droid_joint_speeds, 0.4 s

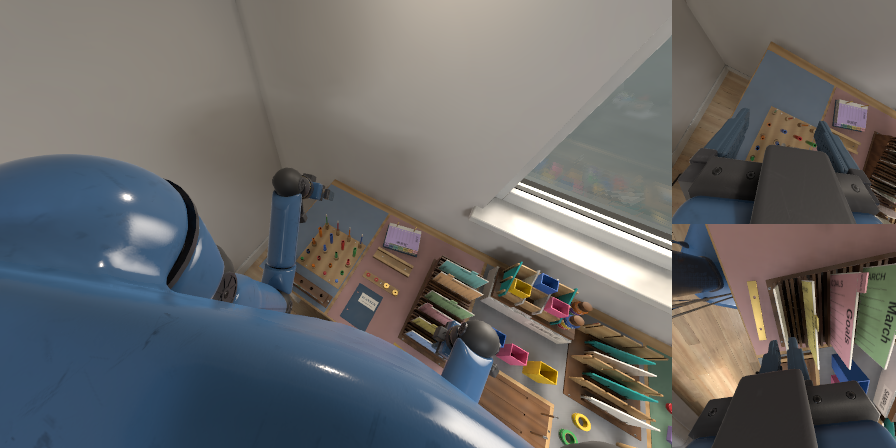R joints 7 -27 129 0 -102 -89, 264 -239 915, 0 0 -100, 99 -15 0, 14. L joints 16 2 129 9 -97 -3, 510 300 1084, 57 0 -82, 13 -99 9, 94. Torso joints 785. Base. Camera 92 29 1695, 47 22 -86, 43 -90 0

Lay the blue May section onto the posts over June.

[0.00, 0.00, -0.08, 0.00, 0.08, 0.00, 0.85, 0.00, 0.00, 0.00, 0.00, 0.00, 0.00, 0.00, 0.000, 0.000, 0.000, 0.000]
